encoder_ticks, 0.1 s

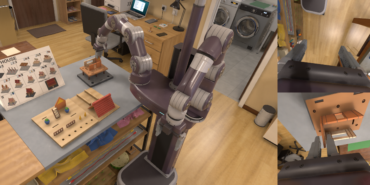R joints 104 39 33 60 6 32 -16, -56 -720 161, -1 -26 -96, 100 -4 0, 20. L joints 4 -6 14 132 1 39 -5, 301 203 298, 1 0 -100, 0 100 0, 94. Torso joints 835. Base. Camera 867 450 1013, -62 -48 -63, -68 73 11
3226,2492,2428,2735,2112,2415,1870,20,2094,1985,2206,3552,2054,2494,1996,94,835,0,0,2048

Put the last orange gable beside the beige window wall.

3226,2490,2428,2735,2112,2417,1870,20,2095,1985,2206,3552,2054,2494,1996,94,835,0,0,2048
